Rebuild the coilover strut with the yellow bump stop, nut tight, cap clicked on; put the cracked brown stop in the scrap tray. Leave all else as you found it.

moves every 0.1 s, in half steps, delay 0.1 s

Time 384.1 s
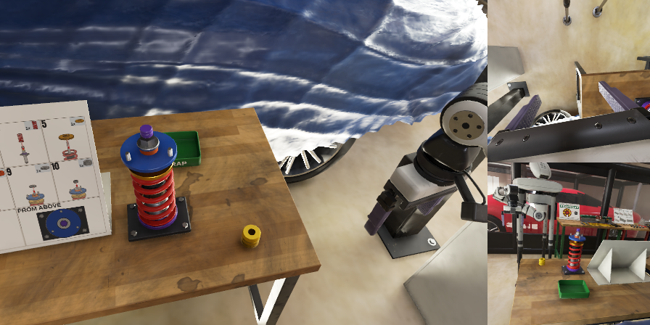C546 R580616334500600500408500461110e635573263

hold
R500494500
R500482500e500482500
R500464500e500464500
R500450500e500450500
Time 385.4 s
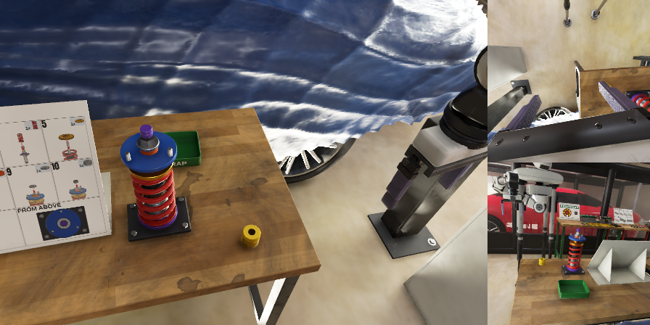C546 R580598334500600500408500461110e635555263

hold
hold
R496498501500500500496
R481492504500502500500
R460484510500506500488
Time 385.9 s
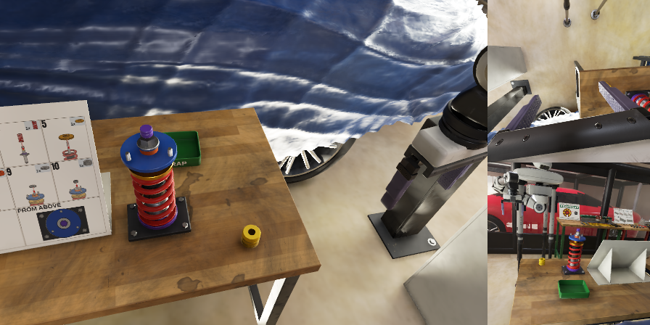C546 R578598335500600500408500461106e634554264

R435472516500508500500e483492565
R414466522500510500491e476492585
R399466525500512500500e467498602
R395468526500514500491e454486599
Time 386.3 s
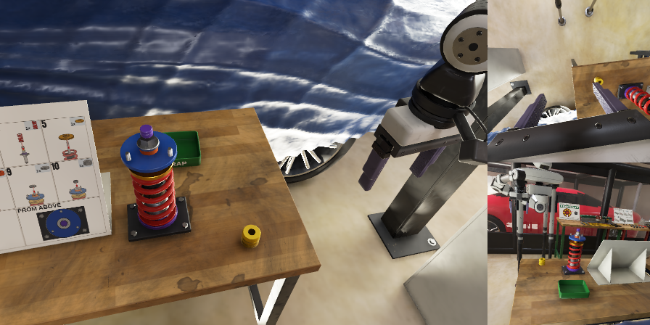C546 R563591338501600500405501468089e629552280

R393470527500514500500e448496604
R393472527500514500490e439484595
R390478527500514500500e431474584
R390480527501514502485e424464572
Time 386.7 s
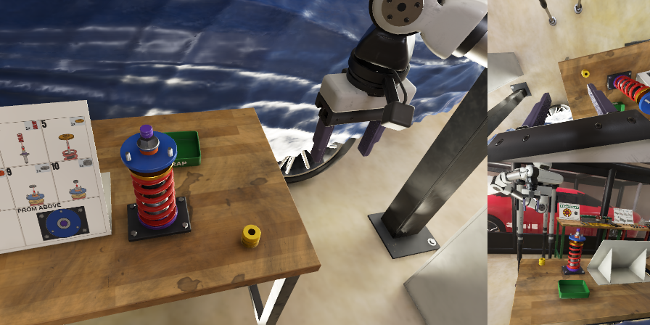C546 R541586344501600500403501477070e617548299

R390484527501512502500e423488580
R390488527501512502500e417496579
R389494528500514500500e411508581
R389496528501514502500e408510574
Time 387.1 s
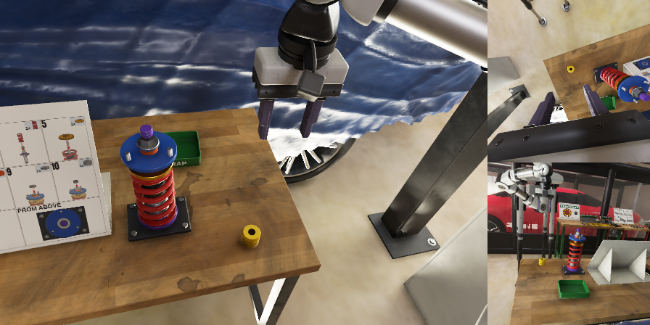C546 R519583349501600500401501486055e600546314

R388500527501514502500
R389504528501514502491
R389510528500512500500
R389514528501512502500
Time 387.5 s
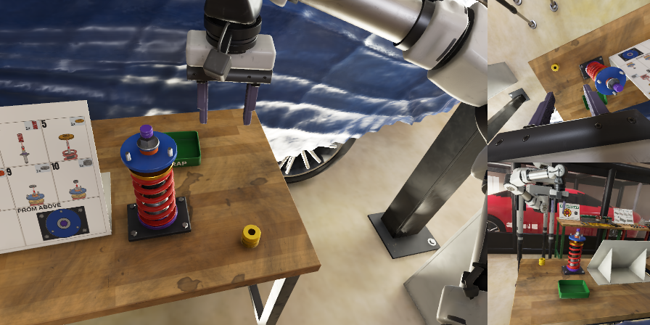C546 R496584354501600500400501496053e580547325

R390518530501514502500e397498529
R392520529501514502500e397502522
R396522528501512502500e399508518
R404524525501510502500e406514515
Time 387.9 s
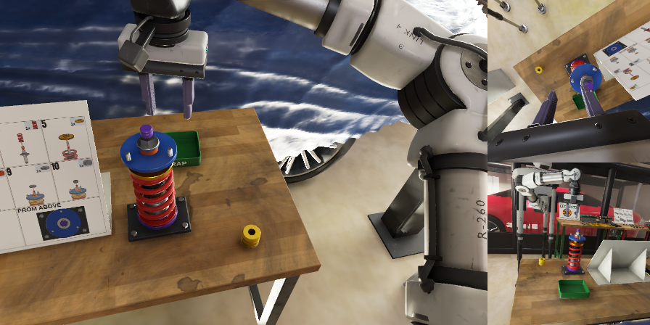C546 R474588359501600499400501505046e559548330

R426520521501508502500
R448516514501506502500
R474510509
hold
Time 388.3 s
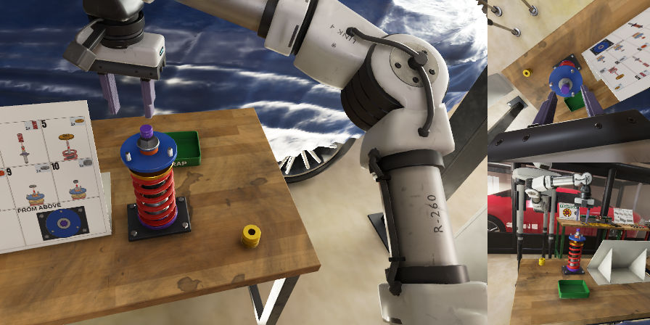C546 R463591362500600500400500509046e547550332

hold
hold
hold
hold
R510510507
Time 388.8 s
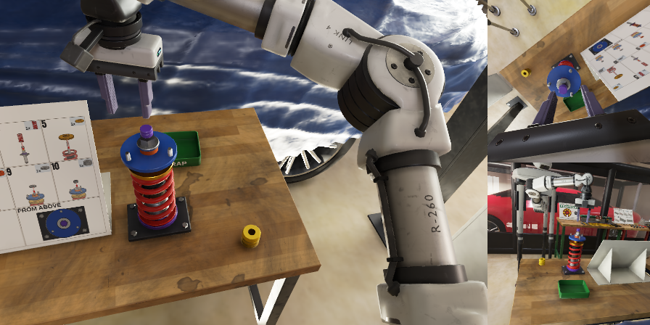C546 R463591362500600500400500509046e547550332

R522520513500500500490
R526538515
R522548513
R513548508e518516507
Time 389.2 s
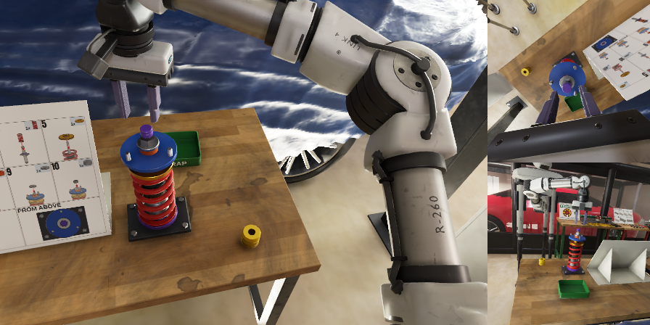C546 R467598364500600500400500509036e552553333

R505538504
R500528500
R499524498
R500514500
